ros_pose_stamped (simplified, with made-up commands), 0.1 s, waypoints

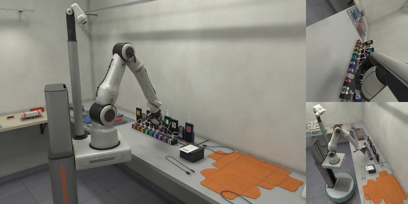R 514 304 910, 50 4 -87, -9 100 -1, 0, tips 24 56 155, 27 74 157, 9 64 89, -14 60 80, -31 59 72. Base. Camera -144 -1293 1538, 35 91 -24, 93 -36 -1
pose: {position: {x: 0.5144, y: 0.3045, z: 0.9097}, orientation: {x: -0.047, y: 0.965, z: 0.007, w: 0.257}}
gripper: {position: 0.0000}
thumb: {thumb_x: 0.0240, thumb_y: 0.0559, thumb_z: 0.1549}
index: {index_x: 0.0267, index_y: 0.0738, index_z: 0.1573}
middle: {middle_x: 0.0095, middle_y: 0.0641, middle_z: 0.0894}
ring: {ring_x: -0.0140, ring_y: 0.0602, ring_z: 0.0797}
little: {little_x: -0.0310, little_y: 0.0591, little_z: 0.0722}
base: {forward: 0.0000, left: 0.0000, turn_left: 0.000}

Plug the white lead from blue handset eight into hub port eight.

pose: {position: {x: 0.5360, y: 0.3471, z: 0.9153}, orientation: {x: -0.100, y: 0.938, z: 0.006, w: 0.332}}
thumb: {thumb_x: 0.0252, thumb_y: 0.0652, thumb_z: 0.1506}
index: {index_x: 0.0284, index_y: 0.0647, index_z: 0.1521}
middle: {middle_x: 0.0095, middle_y: 0.0642, middle_z: 0.0894}
ring: {ring_x: -0.0142, ring_y: 0.0605, ring_z: 0.0795}
little: {little_x: -0.0301, little_y: 0.0584, little_z: 0.0730}
base: {forward: 0.0002, left: -0.0004, turn_left: 0.000}
